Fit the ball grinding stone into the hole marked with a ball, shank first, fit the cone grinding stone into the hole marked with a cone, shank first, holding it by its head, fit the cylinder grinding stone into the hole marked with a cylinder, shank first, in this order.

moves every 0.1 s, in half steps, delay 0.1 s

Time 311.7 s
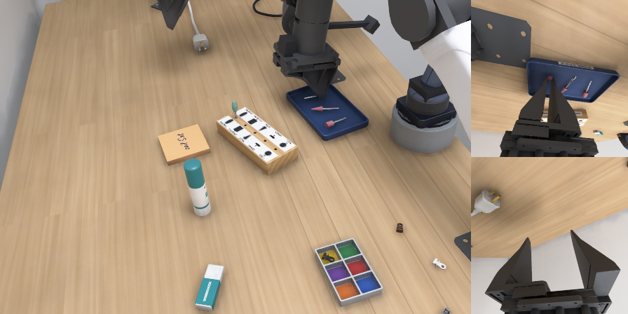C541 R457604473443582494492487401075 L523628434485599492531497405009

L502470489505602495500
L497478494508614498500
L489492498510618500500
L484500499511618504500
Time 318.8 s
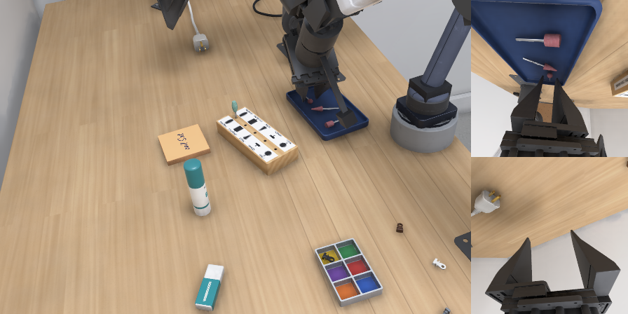C541 R457604473443582494492487401075 L518630432493583555402506479023

L502506508
hold
L499504506
hold
L501504504
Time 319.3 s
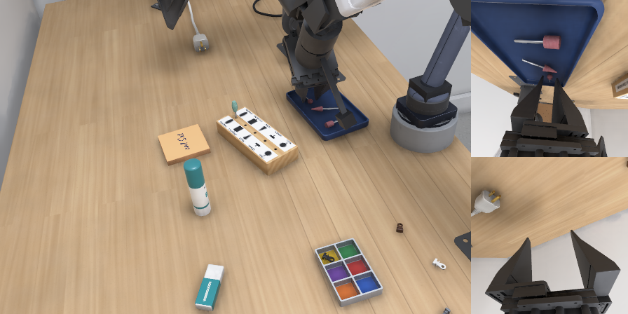C541 R457604473443582494492487401075 L518631433493583555402506479023

hold
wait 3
L503502504502502500495
hold
L501502504502502500495
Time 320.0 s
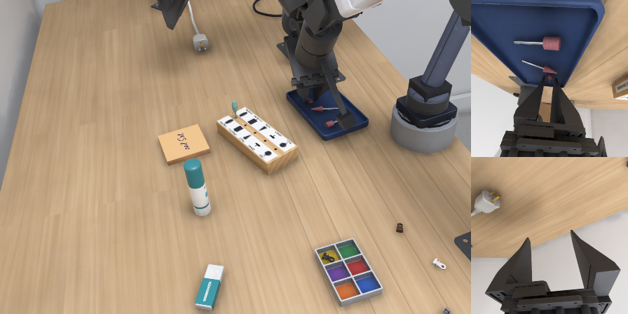C541 R457604473443582494492487401075 L518631432493583555402506479018

L501502506
L501502506502502500488
hold
hold
